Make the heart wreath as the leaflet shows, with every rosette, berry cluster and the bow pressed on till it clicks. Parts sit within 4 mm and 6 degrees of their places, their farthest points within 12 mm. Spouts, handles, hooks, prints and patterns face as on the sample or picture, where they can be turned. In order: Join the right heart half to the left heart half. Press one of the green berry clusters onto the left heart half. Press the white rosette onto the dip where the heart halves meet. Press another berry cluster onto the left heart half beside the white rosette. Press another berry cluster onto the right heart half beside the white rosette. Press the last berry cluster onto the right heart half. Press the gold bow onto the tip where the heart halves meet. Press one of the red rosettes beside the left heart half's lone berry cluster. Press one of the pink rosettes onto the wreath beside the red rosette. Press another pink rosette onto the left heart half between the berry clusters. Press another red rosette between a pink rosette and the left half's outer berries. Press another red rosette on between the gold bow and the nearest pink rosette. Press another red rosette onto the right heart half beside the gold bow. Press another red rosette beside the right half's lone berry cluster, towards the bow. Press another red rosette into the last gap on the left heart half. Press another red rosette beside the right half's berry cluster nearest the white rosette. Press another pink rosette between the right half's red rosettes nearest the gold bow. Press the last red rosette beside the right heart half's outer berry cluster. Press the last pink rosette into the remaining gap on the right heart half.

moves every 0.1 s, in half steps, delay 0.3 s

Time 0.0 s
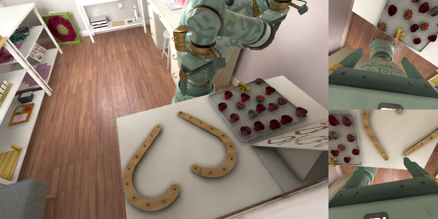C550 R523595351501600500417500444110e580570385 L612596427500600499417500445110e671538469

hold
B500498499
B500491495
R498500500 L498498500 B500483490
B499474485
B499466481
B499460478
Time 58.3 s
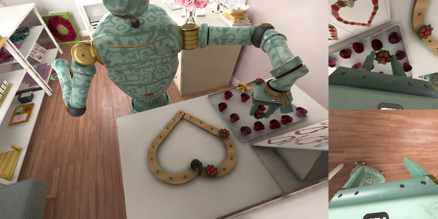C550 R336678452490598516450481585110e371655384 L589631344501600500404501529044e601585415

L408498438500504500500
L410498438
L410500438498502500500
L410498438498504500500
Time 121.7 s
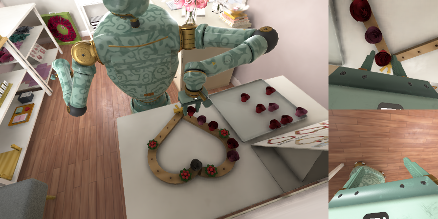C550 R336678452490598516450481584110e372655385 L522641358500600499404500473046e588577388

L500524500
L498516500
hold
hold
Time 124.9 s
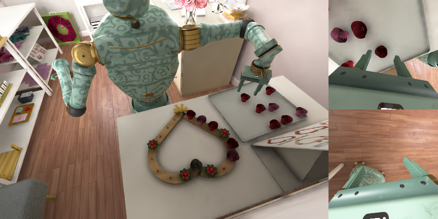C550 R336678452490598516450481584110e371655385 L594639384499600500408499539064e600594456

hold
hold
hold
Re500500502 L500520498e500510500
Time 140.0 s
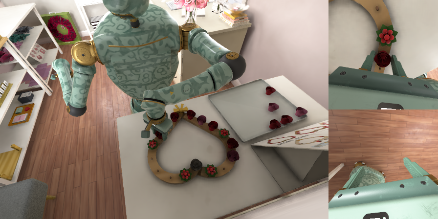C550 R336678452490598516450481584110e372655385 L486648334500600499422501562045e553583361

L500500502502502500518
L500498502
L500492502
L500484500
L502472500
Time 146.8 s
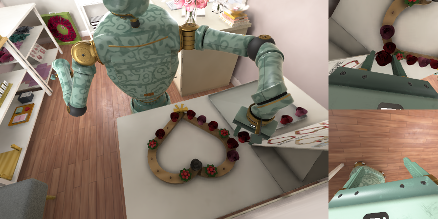C550 R336678452490598516450481584110e372655385 L563632316500600501423499564045e586582384

L456508449498508500500
L477514473
L494516491498502499500
L500510500
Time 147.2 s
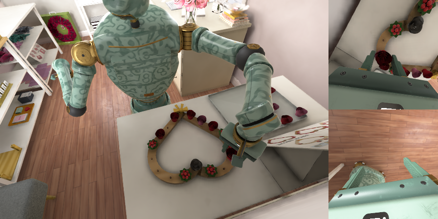C550 R336678452490598516450481585110e371655385 L548632301500600501430499571045e570582370

L502504500
hold
hold
L500498502
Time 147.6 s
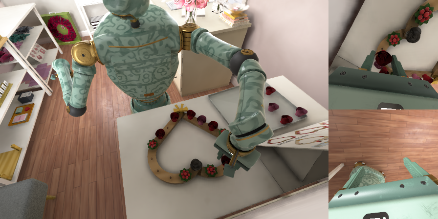C550 R336678452490598516450481584110e371655385 L545635297500600500431500573045e566584367

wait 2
L505518503
L509536502500500502500
L507540502
L502536501
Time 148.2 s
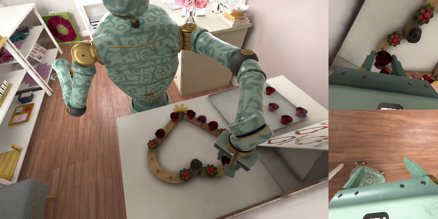C550 R336678452490598516450481584110e371655385 L545635297500600500431500573045e566585367

L498526500
L499520502
L500518502
L502518501
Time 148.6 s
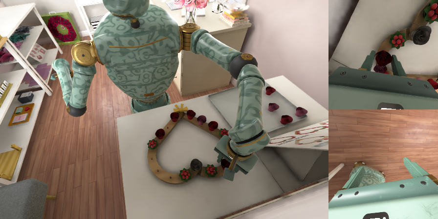C550 R336678452490598516450481584110e371655385 L546643297499600500431499573045e567589367

L500516500
L500512500
L500514500
hold
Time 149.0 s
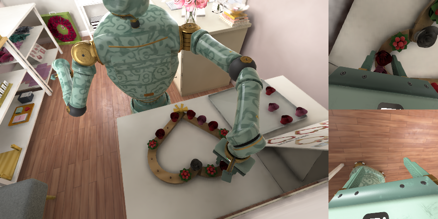C550 R336678452490598516450481585110e371655385 L546647297499600500431500573045e567591367

hold
L500506502500500500513
L500498502500500500517
hold
L498488500
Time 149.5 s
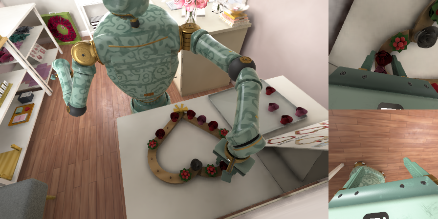C550 R336678452490598516450481584110e372655385 L546647297500600500431500573045e566592367

L500484500
L502470501
L509446512500496500500
L517430527500490500500
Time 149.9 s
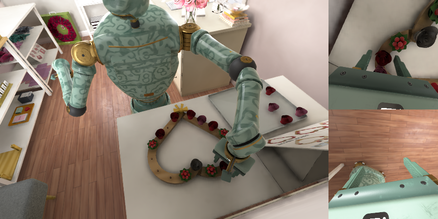C550 R336678452490598516450481585110e371655385 L546646297500600500432500573062e567591367

L538450552500486500500
L557480579502486500500
L566496591502484500500e582490583
L568500592502484501500e575492588
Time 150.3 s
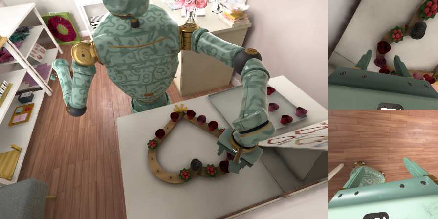C550 R336678452490598516450481585110e371655385 L549635301500600499428500569062e570586369

L570500590502484501500
L573500587502484501500
L580500581502484500500
L586500573502484500500
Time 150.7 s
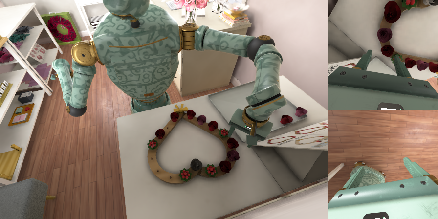C550 R336678452490598516450481584110e371655385 L564634320500600499420500560062e587583386

L594500563502484500500
L600500554500484500500
L603502540500484500500
L608502529502484500500
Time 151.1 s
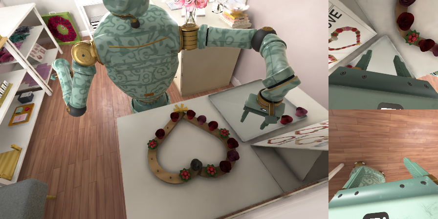C550 R336678452490598516450481585110e371655385 L582634337500600500413500550062e598584405

L609502523502484500500
L606504521500484500500
L595514518500486498500
L578524514500488498500
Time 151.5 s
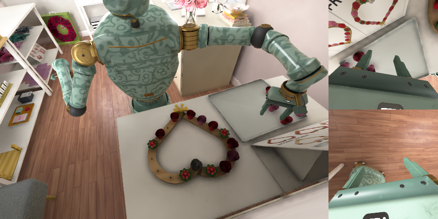C550 R336678452490598516450481585110e371655385 L606634344499600500408499539062e602586416

L551524508500492498500
L528518505
L513508501500498498500
hold
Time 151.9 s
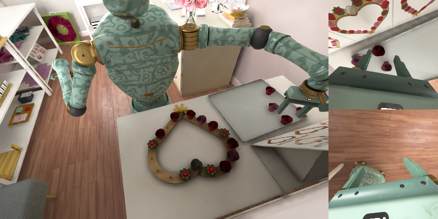C550 R336678452490598516450481585110e371655385 L623637348499600500405499530062e602588417

hold
hold
hold
hold
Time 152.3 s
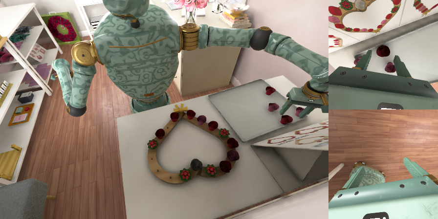C550 R336678452490598516450481584110e371655385 L627640348499600500404499528062e602589416

hold
L498500500
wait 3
L498520500
L498540500e500504500
L498542500
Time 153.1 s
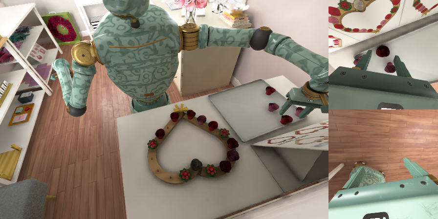C550 R336678452490598516450481584110e371655385 L627640348500600500404500528062e602589416

L498536500
L500526502
L500514500500500498472
hold
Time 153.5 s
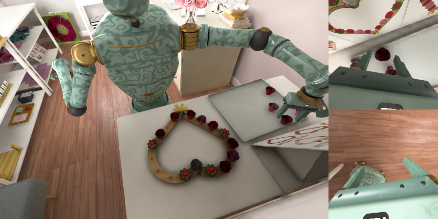C550 R336678452490598516450481584110e372655385 L627646348499600500404500528062e602590416

L500498502500500500500
hold
L500498500
hold
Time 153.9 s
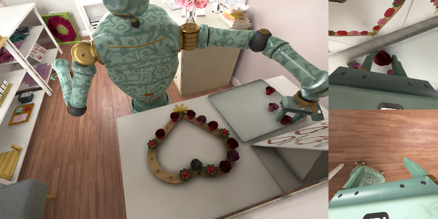C550 R336678452490598516450481584110e372655385 L627650348500600500404500528046e602591416

hold
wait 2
L500486500
L500468500
L498442500500502500500
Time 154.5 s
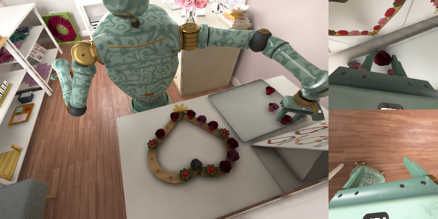C550 R336678452490598516450481584110e372655385 L627650348500600500404500528046e602591416

L489422497500504500500
L461428483500508500500
L430446468502512500500
L409472459502514500500
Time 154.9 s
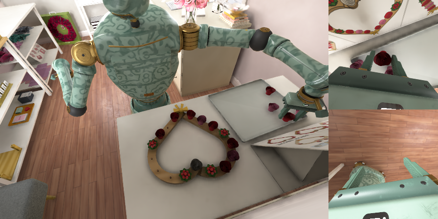C550 R336678452490598516450481584110e372655385 L627643348500600500404500529046e602589416

L400492455500514502500
L398500455500512502500
L398500455500512502500e485488456
L398500453500514500500e482488451
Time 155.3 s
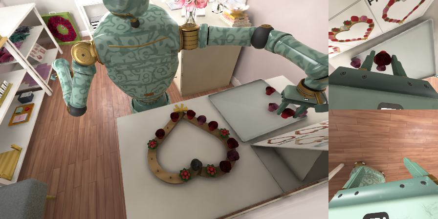C550 R336678452490598516450481584110e372655385 L613631342501600500407501537046e601585413

L398498453498514500500e477488448
Re500496498 L398498455499512502500e474492445
L399498457500512502500e470494444
L400502455500514500500e464496439
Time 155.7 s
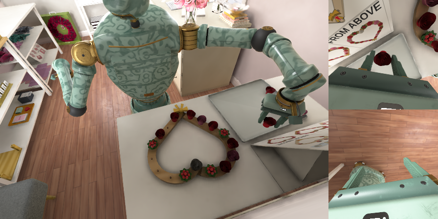C550 R336678452490598516450481584110e371655385 L590632332501600500411501546046e597583403

L400498453498514500500e457492436
L398498455498512500500
L398498455500512500500
L400500453500512500500
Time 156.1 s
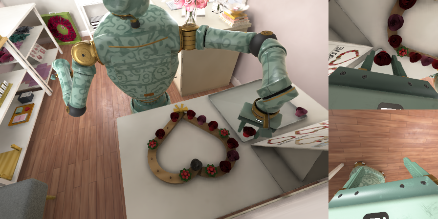C550 R336678452490598516450481584110e371655384 L568632322501600501416500554046e590582390

L400500453498514500500
L400498455498514500500
L400498455498512500500
L398498455498512500500
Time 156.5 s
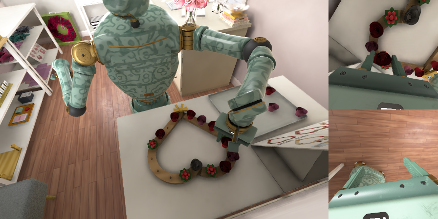C550 R336678452490598516450481584110e371655384 L545632312501600501422500562046e578580376

L398500455498514500500
L400498453498514500500
L402498454498512500500
L414502460498510500500
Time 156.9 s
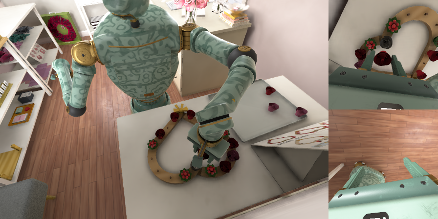C550 R336678452490598516450481584110e371655384 L525631303500600501427500569046e560580364

L430506466498510500500
L458512480
L485518491
L500514498
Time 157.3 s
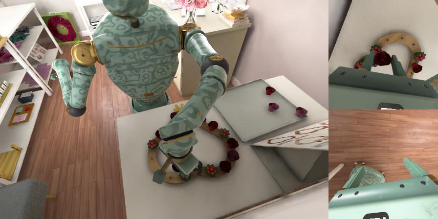C550 R336678452490598516450481584110e371655384 L501632293500600501435499576046e535582356

hold
hold
hold
hold
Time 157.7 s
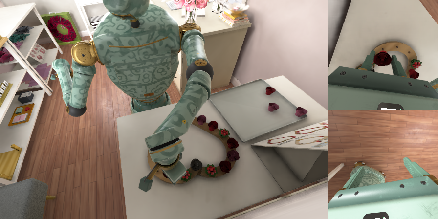C550 R336678452490598516450481584110e371655384 L495635290500600500437500578046e526585355

hold
hold
L502498501
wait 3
L503518503
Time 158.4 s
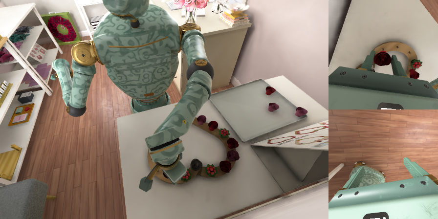C550 R336678452490598516450481585110e371655384 L495635290500600500437500578046e526585355

L504536507
L503540505
L502534501
L500526500
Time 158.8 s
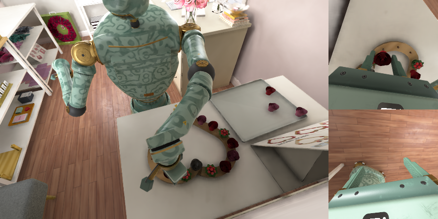C550 R336678452490598516450481585110e371655384 L496638290500600500437500578046e527585355

L499520502
L499522502
L500524502
L500516500
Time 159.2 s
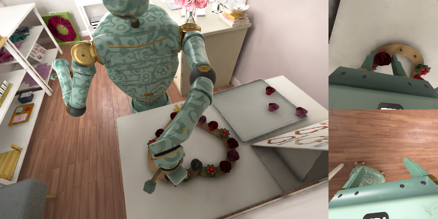C550 R336678452490598516450481584110e371655384 L496645290500600500437500578046e529590355

hold
hold
L500504502500500500513
L502498501500500500517
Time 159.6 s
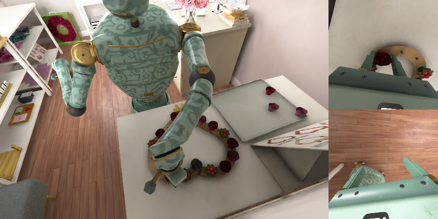C550 R336678452490598516450481585110e371655384 L496648291500600500437500578046e528592355

hold
L498490500
L498484500
L502470501e502476500
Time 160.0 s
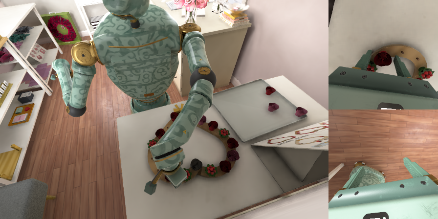C550 R336678452490598516450481584110e371655384 L496648290500600500437500578063e529592355

L510446508
L522430515
L553448532
L580476550
